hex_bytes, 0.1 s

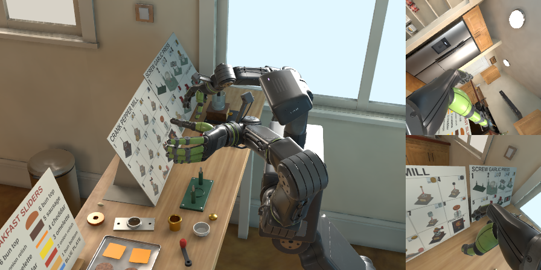R -35 1096 1782, -30 94 -15, -44 0 90, 72, tips 15 4 124, 23 90 126, 6 90 126, -10 40 66, -21 39 59. L -67 754 1125, -98 -17 4, 2 9 100, 96, tips 15 12 123, 21 -106 124, 4 -106 125, -13 -107 122, -28 -104 102. Base. Camera 1291, 0 56 83, 100 -1 0

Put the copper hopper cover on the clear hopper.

90D7378628267F079D40B8008008008008008008008008008008008008008008007FE802805800800800000800800800800800800800800800800800800800800800800800800
